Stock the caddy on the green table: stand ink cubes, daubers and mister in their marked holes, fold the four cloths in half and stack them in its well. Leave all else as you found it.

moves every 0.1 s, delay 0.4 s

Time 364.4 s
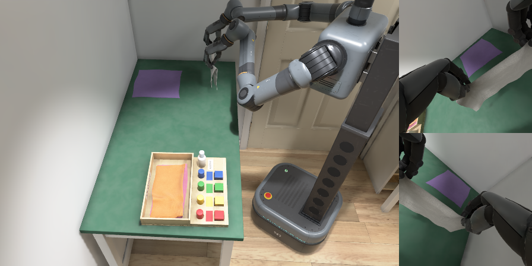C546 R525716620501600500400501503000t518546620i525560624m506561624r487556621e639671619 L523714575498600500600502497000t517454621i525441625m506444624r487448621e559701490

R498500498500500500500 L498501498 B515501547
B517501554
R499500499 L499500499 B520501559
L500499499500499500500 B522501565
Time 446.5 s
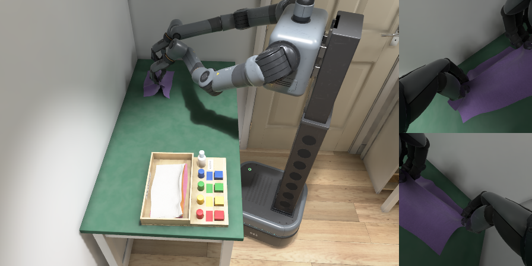C546 R452745625501600500400501494000t517546621i525558624m506557624r487553621e561676612 L454744583499600500600501505000t517455621i524442625m506444624r487448621e520690502

R500501500 L500502499
R500502500 L500504499
R500502500500501500500 L500506500500501500500
R500503500 L500507500
R500504500500501500500 L500508500500501500500
R499505500500501500500 L500508499500501500500
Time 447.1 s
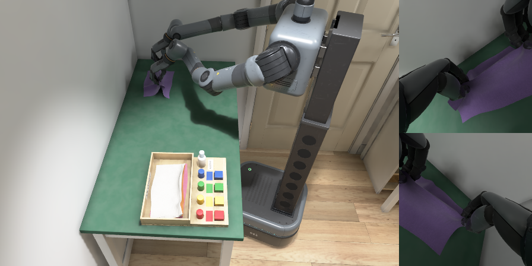C546 R452745625501600500400501494000t517546621i525558624m506557624r487553621e561677612 L454744583499600500600501505000t517455621i524442625m506444624r487448621e520690502

R499506499500501500500 L500509499500501500500
R499507499500502500500 L499509499500501499500
R500508500 L499509500500501499500
R500507500500501500500 L499508500500501500500
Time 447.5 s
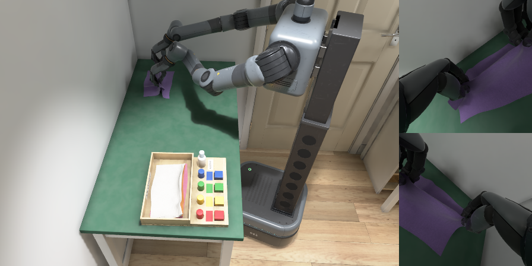C546 R452747625501600500400501496000t517546621i525558624m506557624r487553621e561677611 L454747583499600500600501504000t517455621i524442625m506444624r487448621e521690503

R500506500500501500500 L500508500500501501500
R500504499 L500507500
R500503500 L500506500500501500500
R500503500500501500500 L499504500
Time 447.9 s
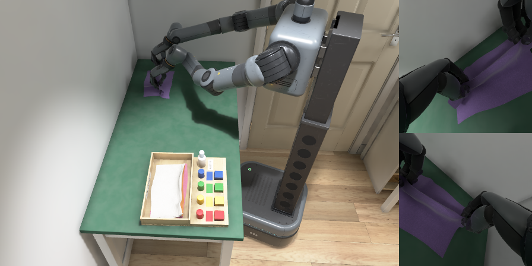C546 R452750624501600500400501498000t517546621i525558624m506557624r487553621e559678609 L454751582500600500600500502000t517455621i524442625m506444624r487448621e522691503

L499504500
R500501500
hold
hold
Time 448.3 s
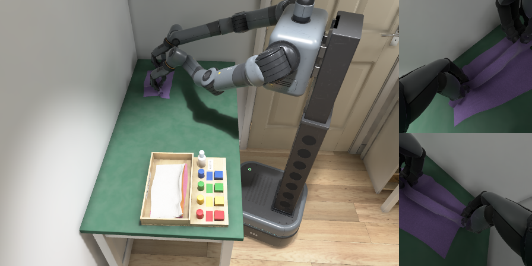C546 R452752624501600500400501499000t517546621i525558624m506557624r487553621e559679607 L453754583499600499600501501000t517455621i524442625m506444624r487448621e523691504

hold
hold
hold
Lt504477488i498519492
Lt502489496i499512496m500504499r500497500
